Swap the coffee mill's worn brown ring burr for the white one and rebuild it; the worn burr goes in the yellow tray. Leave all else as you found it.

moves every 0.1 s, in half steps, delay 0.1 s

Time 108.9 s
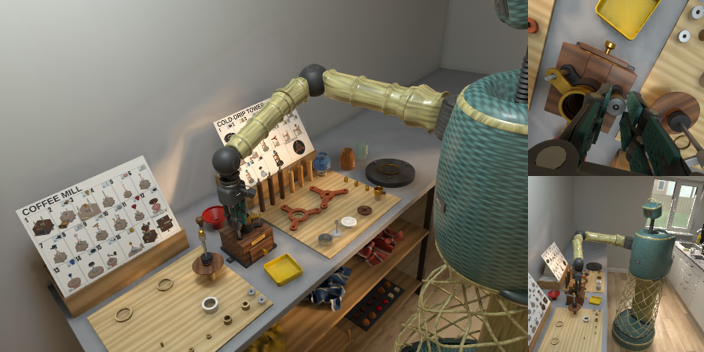C531 R456700507500600500443500418023e534617596

R500498498502398500500e498506498
R500498498502396500500
R500498498500396500500e500500500
R500498498500416500500
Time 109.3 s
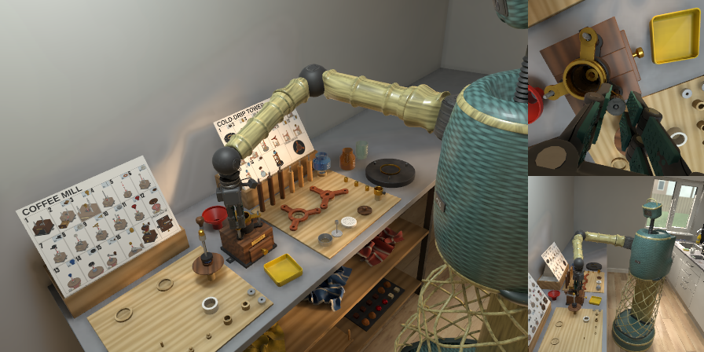C531 R456700507500600500517500401023e534617596

R500498498500456500500
hold
hold
R500498498500512500510e498506498
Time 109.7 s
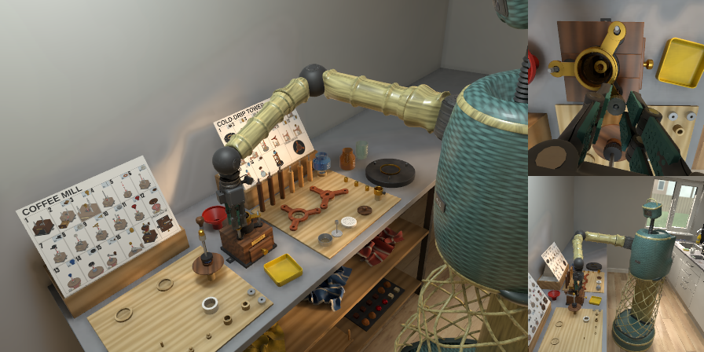C531 R456700507500600500544500410023e534617596

R500498498500528500508
R502500500500558500500e500500500
R502500500500586500500e500500500
R500500500500600500500
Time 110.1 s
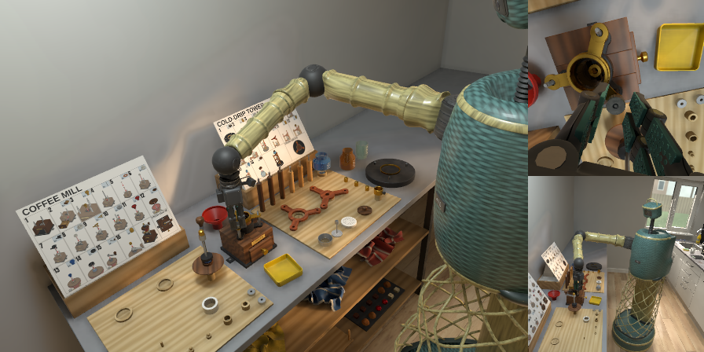C531 R456700507500600500514500401031e534617596

R500500500500602500500e500498500
R500500498500602500500
R502500500500602502500e500500500
R500498500500600502500
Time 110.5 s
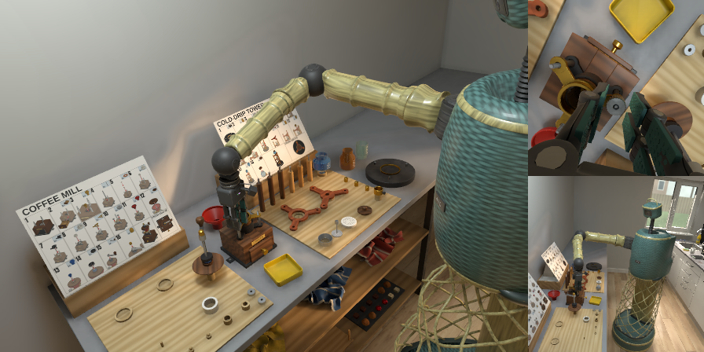C531 R456700507500600500442500418031e533616596

R502500500498602500500e500500500
R500498498498602500500
R502500498500602500500e500500500
R500498498500600502500
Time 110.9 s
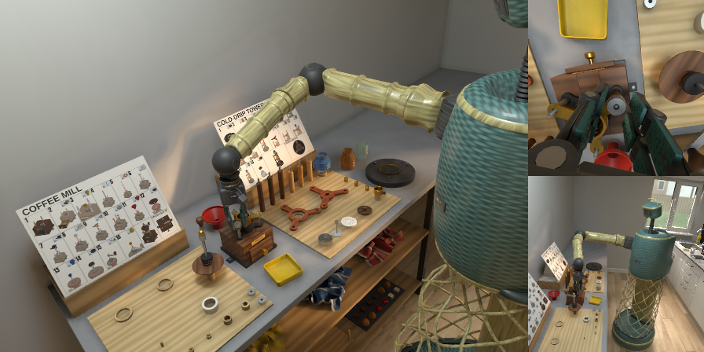C531 R456700507500600500402500481031e534616596

R502502500500600500500e500500500
R500498500500602500500
R500500500500602500500e498496496
R500498498500600502500
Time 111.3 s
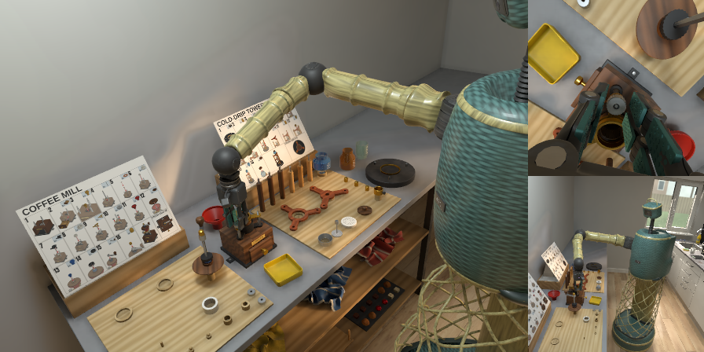C531 R456700507500600500415500553031e533615596

R502500498500602500500e500500500
R500498498498602500500
R500500500500602500500e500498500
R500498500500602502500
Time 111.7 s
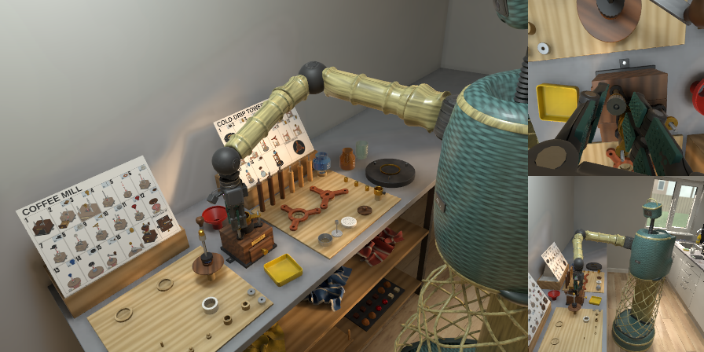C531 R456700507500600500476500597031e533614595

R502500500500600502500e500500500
R502500498500600500500
R500500498498602500500e498496496
R498498498498602502500e502496502
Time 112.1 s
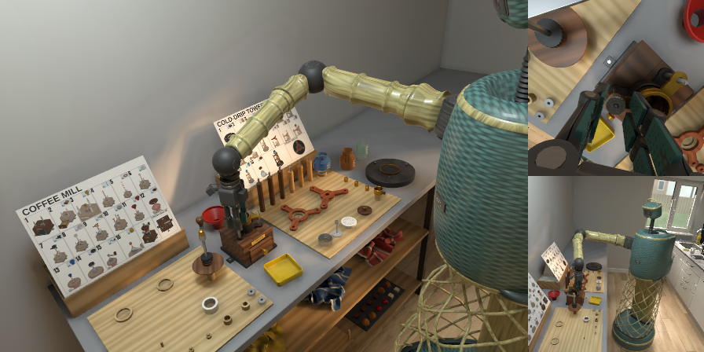C531 R457700507500600500549500587031e533613595

R500500500500602502500
R502500500500602500500e500498500
R502500498500600500500
R500500500498600500500e502496502
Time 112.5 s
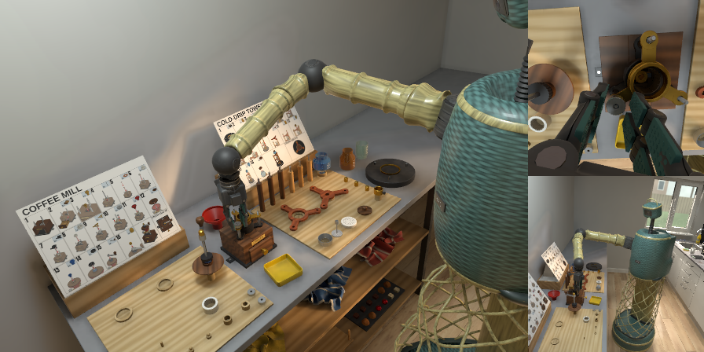C531 R456700507500600500596500529031e533612595

R500498500498582500500
R502500500500544500500
hold
hold
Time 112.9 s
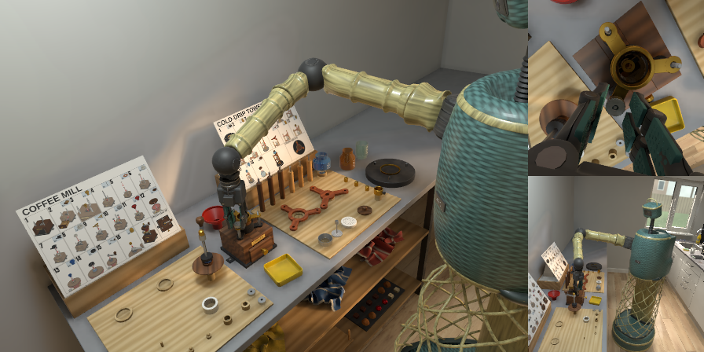C531 R457700507500600500598500482031e533611595

R500498498
R500498498500500500489
hold
R500498498500480500500e502506504
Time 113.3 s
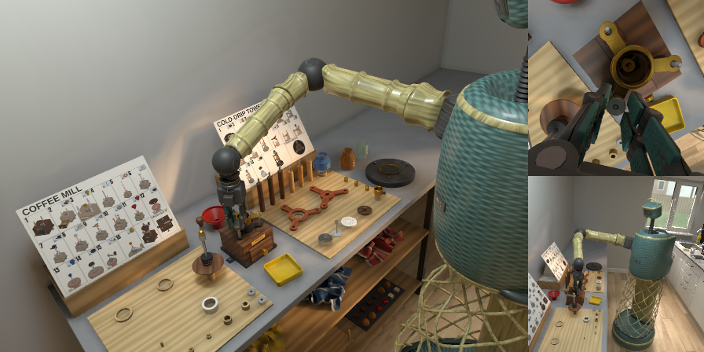C531 R456700507500600500598500483023e533611594

R502498498500438500500
R502498498500408500500e502506504
R502498498502398500500
R502498498502396500500e500508502
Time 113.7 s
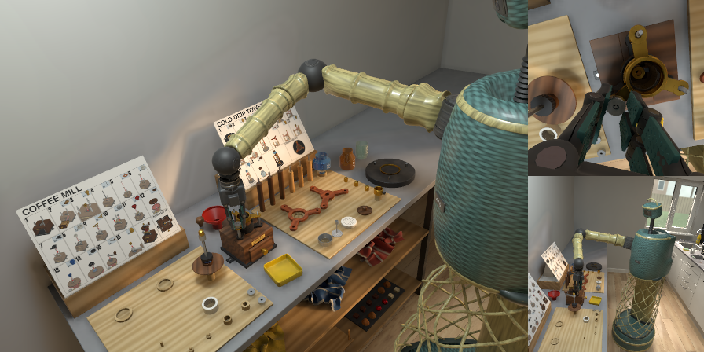C531 R456700507500600500595500531023e533612595

R500498498502396498500
R500498498500398498500e500508502
R502498498500398500500
R502498500500396500500e502508504
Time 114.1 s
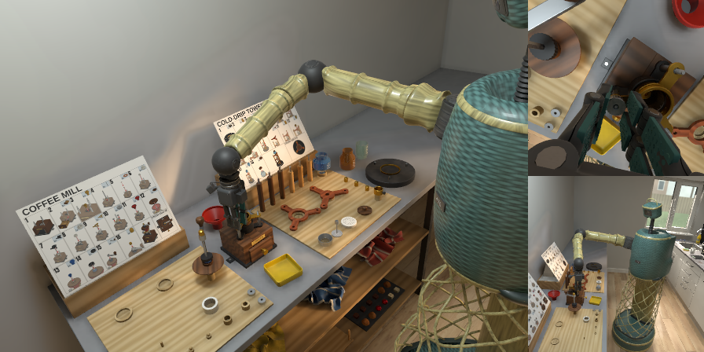C531 R456700507500600500547500588023e533613595

R502498500500396500500
R502498498502396498500e500510502
R502498498502396500500
R500498498500396500500e500502500
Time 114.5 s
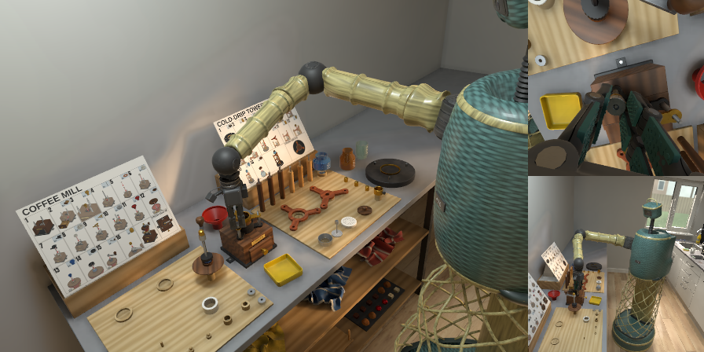C531 R456700507500600500471500596023e533614595

R502498498500396500500e500504500
R502498500502396500500e502508504
R500498500502396498500
R500498500502396498500e498504498
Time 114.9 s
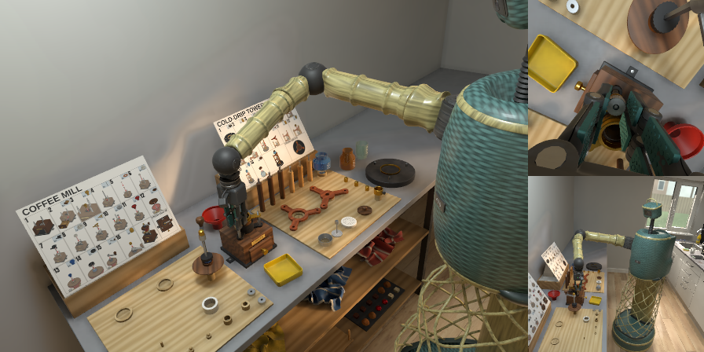C531 R456700507500600500412500548023e534615596

R500498498500398500500
R502498498500398500500e502508504
R502498500500396500500
R500498500500396500500e500502500
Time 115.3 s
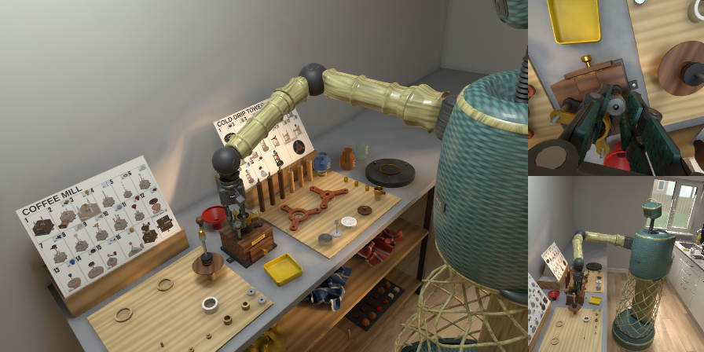C531 R456700507500600500404500474023e533616596

R500498498502396500500e498504498
R500498498502398500500
R500498498502396500500e498504498
R500498500500396500500
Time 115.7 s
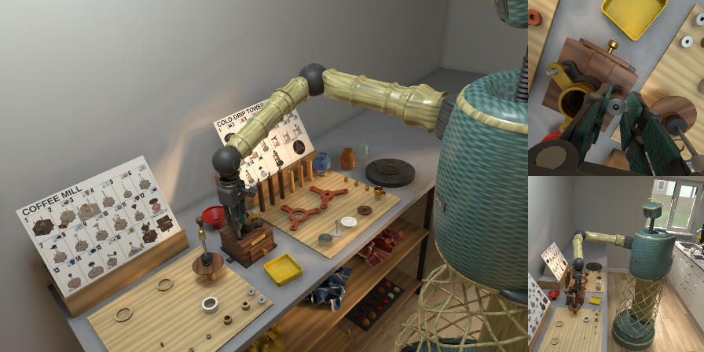C531 R456700507500600500449500414023e533616596

R500498500500396498500e500504500
R500498500502396498500e498506498
R500498498502400500500
R500498498500432500500
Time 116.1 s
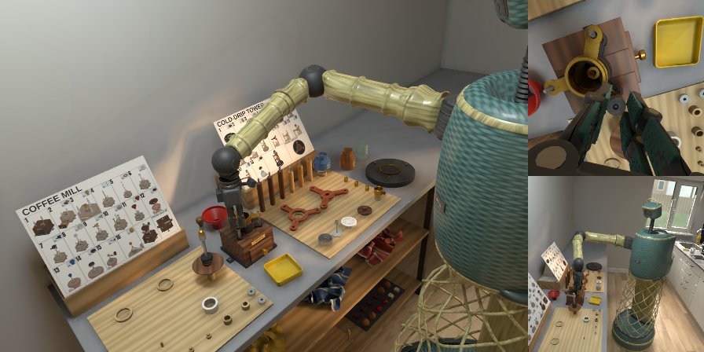C531 R456700507500600500524500403023e533617596

R500498498500470500500e500504500
hold
hold
R502498500500512500510
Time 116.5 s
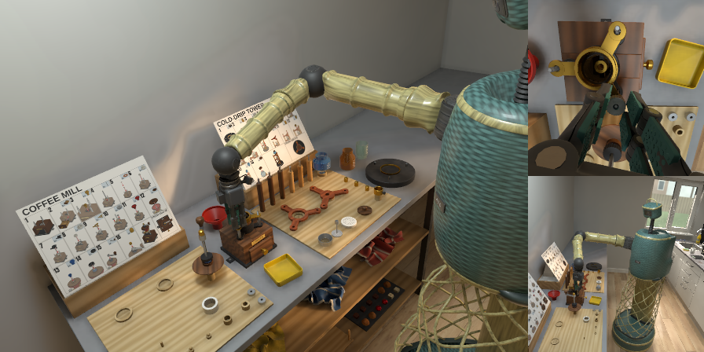C531 R456700507500600500545500411023e533618596

R502498500500530500508
R500500498500560502500e500498500
R500500498500586502500
R500500500498598500500e500500500
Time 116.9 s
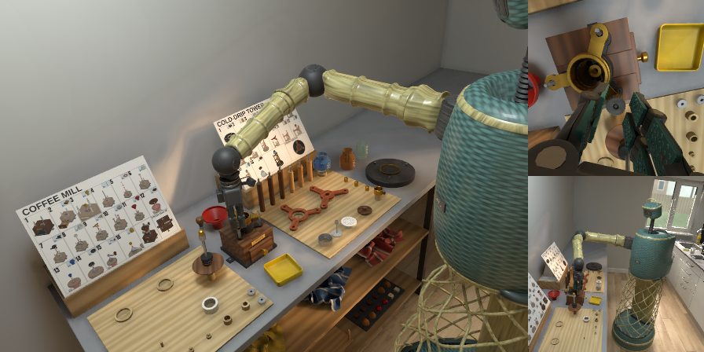C531 R456700507500600500514500401031e533617596

R500498500498602500500e500502500
R502500500500602502500e500500500
R502500498500600502500
R500500498500600500500e500498500
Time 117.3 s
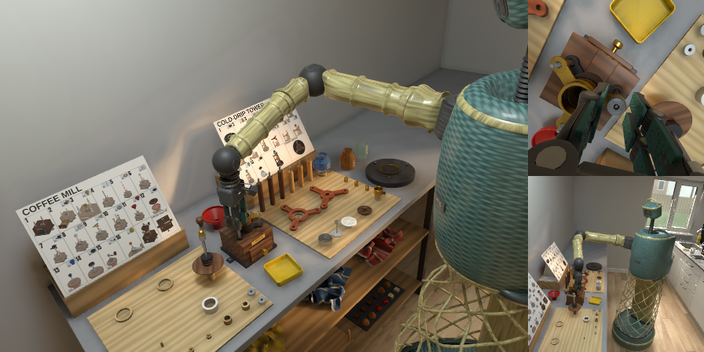C531 R456700507500600500443500418031e534617596

R500498498498602500500
R500500500500602500500e500498500
R500498500500602500500
R502500498500602500500e500500500
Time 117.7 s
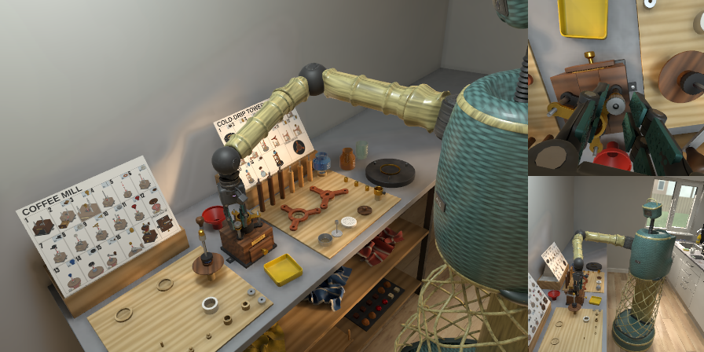C531 R456700507500600500402500480031e533616596

R502500498500602502500
R502502500500602502500e500500500
R500498500500602500500
R500500500498600500500e500500500
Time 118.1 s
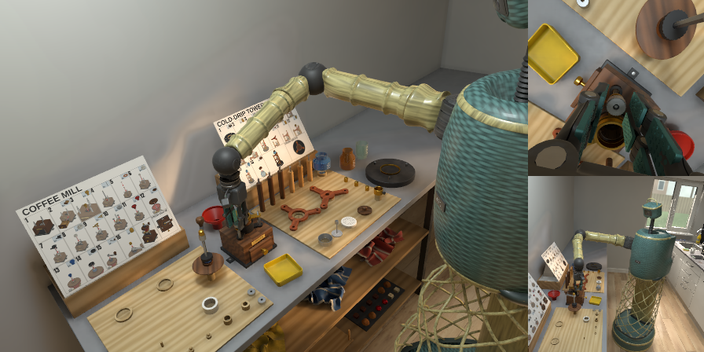C531 R456700507500600500416500554031e533615596

R500498498498600502500
R502500498500602500500e502496502
R500498498500602500500
R500500498500600500500e500500500
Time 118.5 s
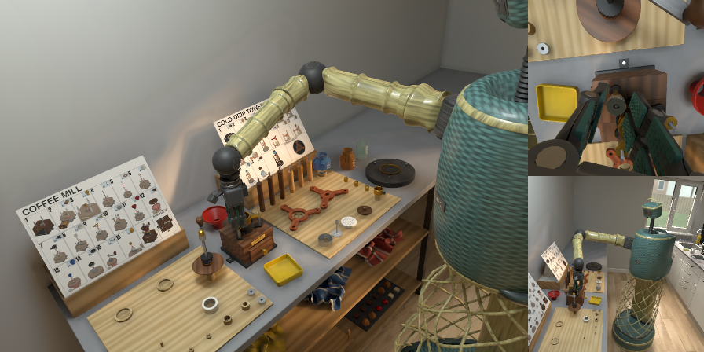C531 R457700507500600500475500597031e533614595

R500498500500600502500
R502500500500602500500e500498500
R500498498498602500500
R500500498498602502500e502496502
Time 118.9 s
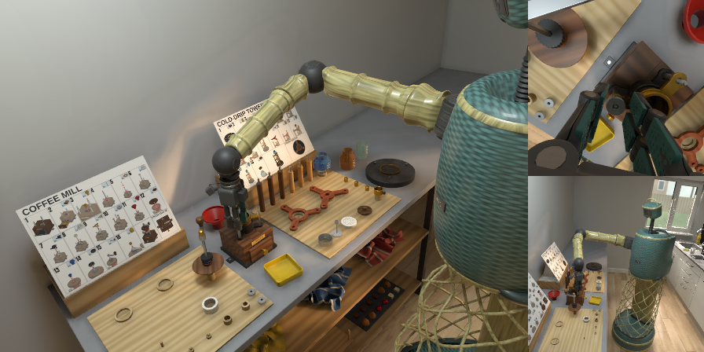C531 R457700507500600500549500587031e533613595

R500500500500600502500
R502500500500602500500e498496496
R500498498500602500500
R500500498498602500500e500498500
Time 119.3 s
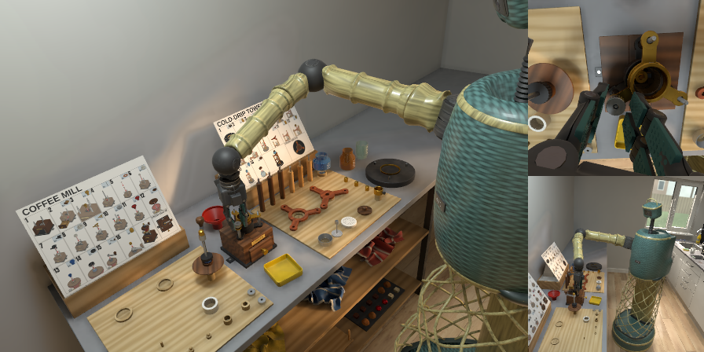C531 R456700507500600500595500530031e533612595

R500498500498582500500
R502500500500542500500
hold
hold
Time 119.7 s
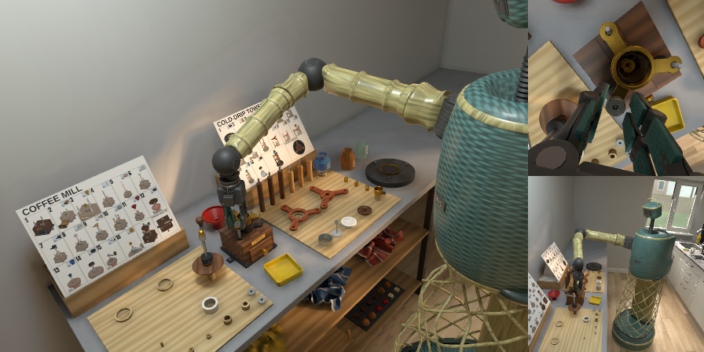C531 R456700507500600500599500483031e533611595

hold
R500498500500500500489
hold
hold
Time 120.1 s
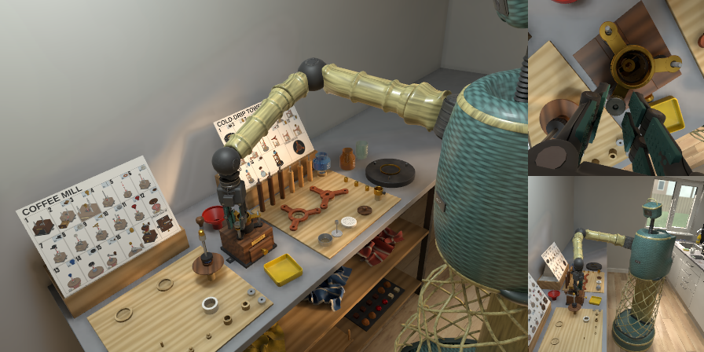C531 R456700507500600500599500483023e533611594

hold
R500500498500480500500e502506504
R500500498500440500500
R502500498500408500500e500510502
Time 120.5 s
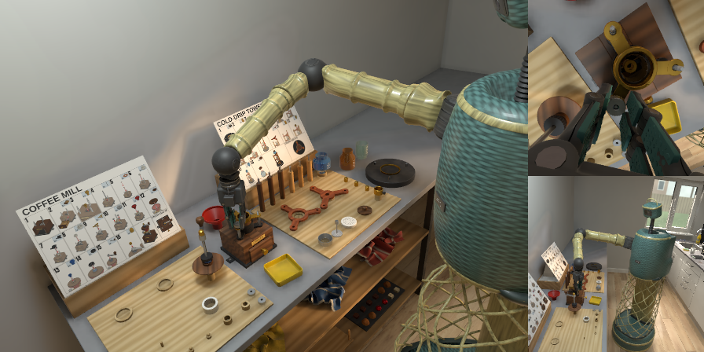C531 R456700507500600500600500495023e533611595

R502498498502398500500
R502498498502398500500e502506504
R502498498500398500500
R500498498500396498500e500510502
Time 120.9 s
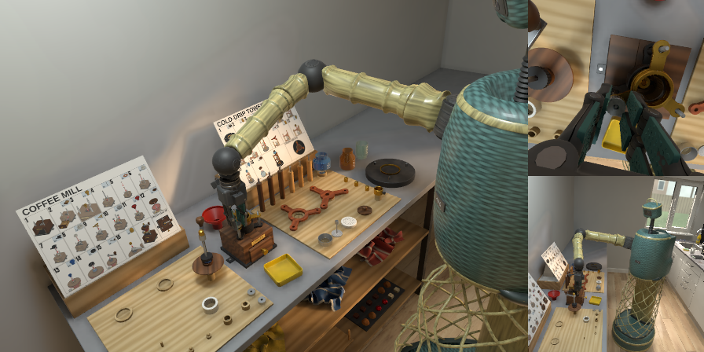C531 R456700507499600500577500564023e533612595

R500498498502396498500
R502498498502396500500e502506504
R502498498500396500500
R502498500500396498500e502506504
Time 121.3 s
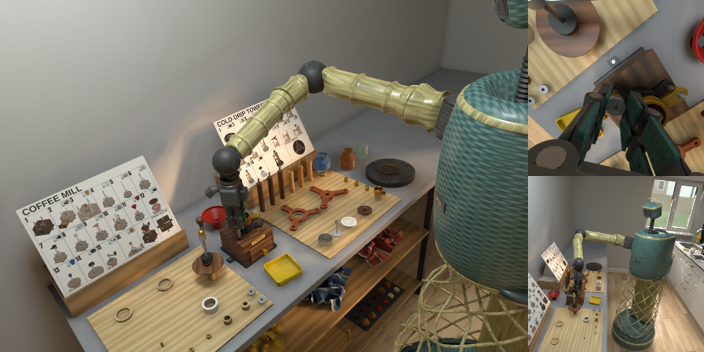C531 R456700507499600500509500600023e533613595

R502498500502396498500
R502498498502396500500e498506498
R500498498502396500500
R500498498500396500500e502508504
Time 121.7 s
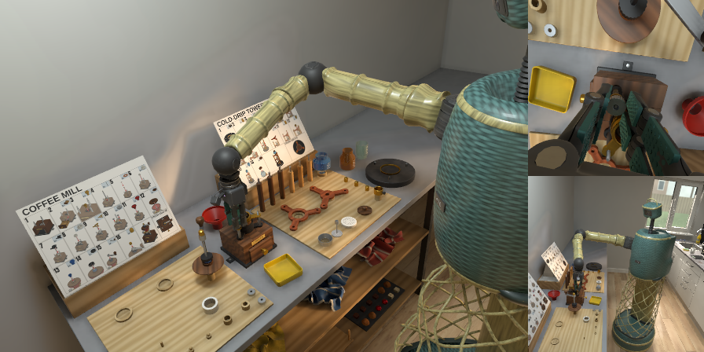C531 R456700507500600500437500578023e533614595

R500498500500398500500
R502498500500396500500e502506504
R500498500502396500500
R500498498502396500500e498506498
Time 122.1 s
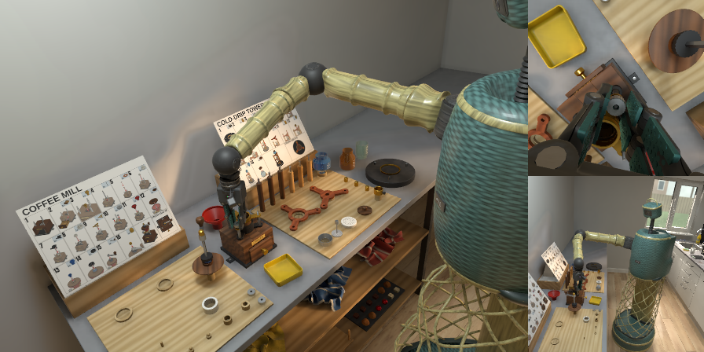C531 R456700507500600500401500512023e534615596

R500498498502396498500
R500498498500396498500e502506504
R500498500500396500500
R502498500500396500500e502508504
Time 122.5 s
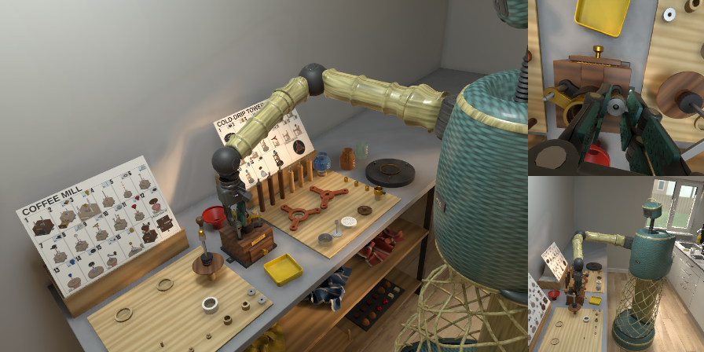C531 R456700507500600500421500439023e533616596

R500498498502396500500
R500498498502398500500e500502500
R500498498500396500500e500504500
R500498500500396498500e502510504
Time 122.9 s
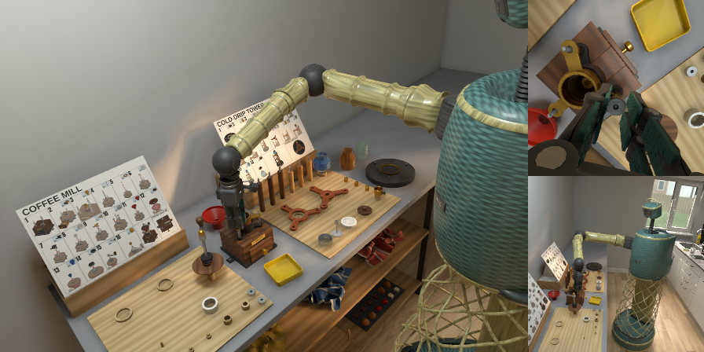C531 R456700507500600500486500401023e533616596

R500498500502400500500
R502498498500432500500
R500500498500472500500
hold
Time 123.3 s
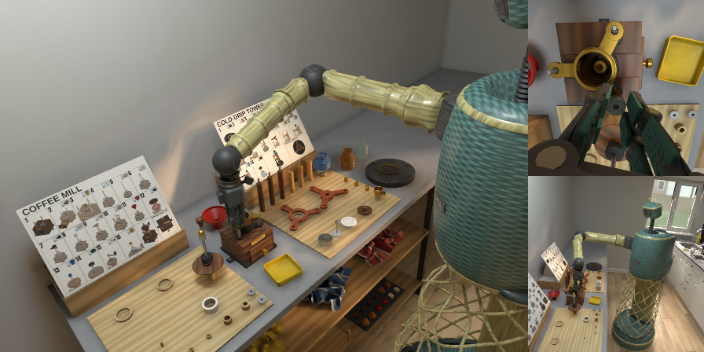C531 R456700507500600500544500410023e534617596

hold
hold
R500500500500512500508
R500500500500528500500e500502500
R502500498500558500500e498504498
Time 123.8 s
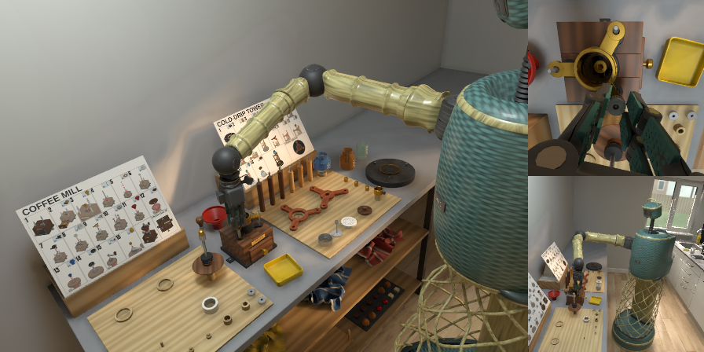C531 R456700507500600500541500409024e534617596

R502498498500586500500
R500498500500598502500e500498500
R500500500500602502500
R502500500498602500500e500502500
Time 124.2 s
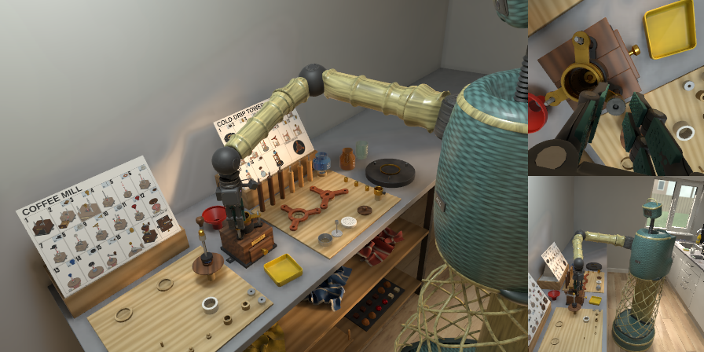C531 R456700507500600500486500401031e533617596

R500498498498602500500
R500500498500600500500e500500500
R500498498500602500500
R502500500500602500500e500498500
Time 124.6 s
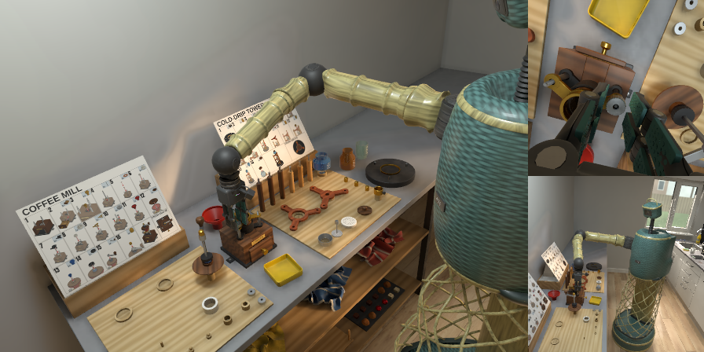C531 R456700507500600500422500437031e533616596

R500498500500600502500
R502502500500602502500e500500500
R500500498500602500500
R502500498498602500500e498498496
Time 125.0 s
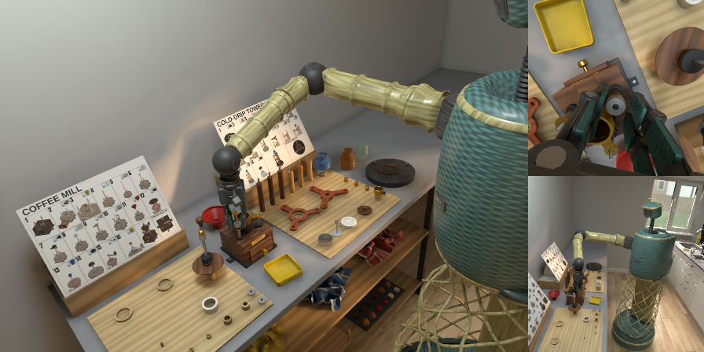C531 R456700507499600500400499509031e533615596

R500498498498602500500
R502500500500602500500e500500500
R500498500500600500500
R500500500500600502500e500498500
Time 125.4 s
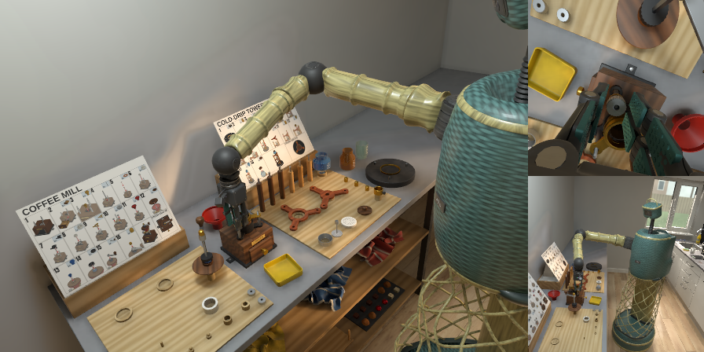C531 R456700507500600500434500575031e533614596

R500498498500602502500
R502500498500602500500e500498500
R500500498498602500500
R500500500498602500500e502498502
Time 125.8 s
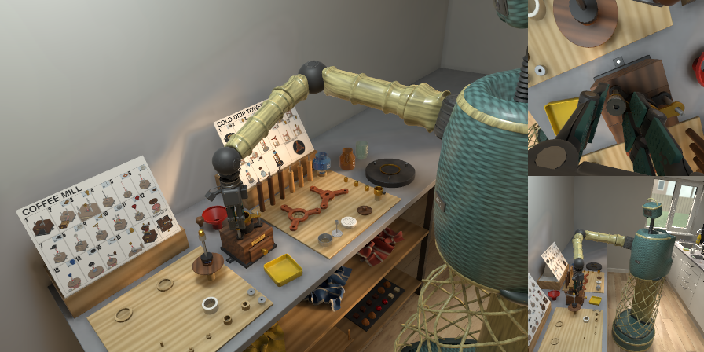C531 R456700507500600500503500600031e533614595

R500498500500602500500
R502500500500602500500e498496496
R500498498500600502500e500498500
R500500498500600502500
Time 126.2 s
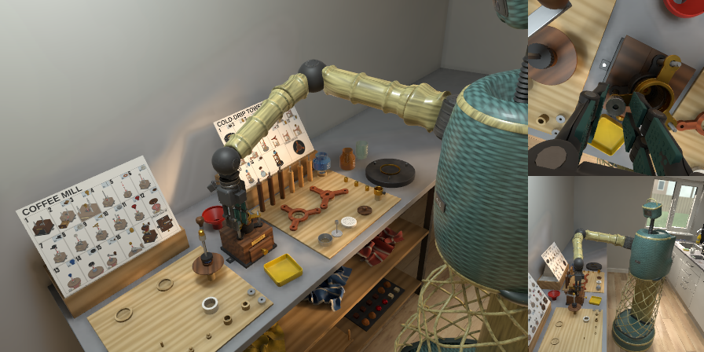C531 R456700507500600500571500570031e533612595

R500500500498602502500e502496502
R502500500498602500500
R502500500500582500500e500498500
R500498498500542500500
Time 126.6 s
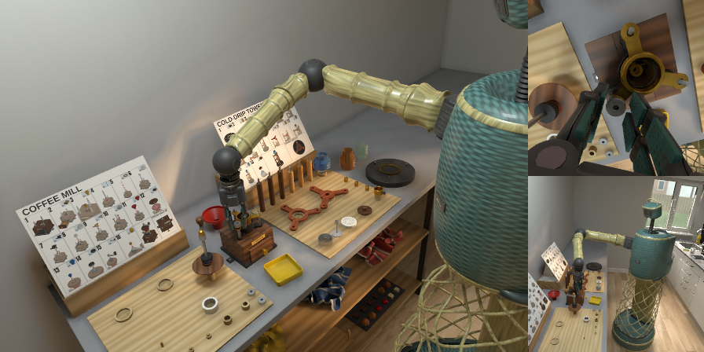C531 R456700507500600500600500502031e533611595

R500498498500512500500
hold
hold
R500500498500500500489
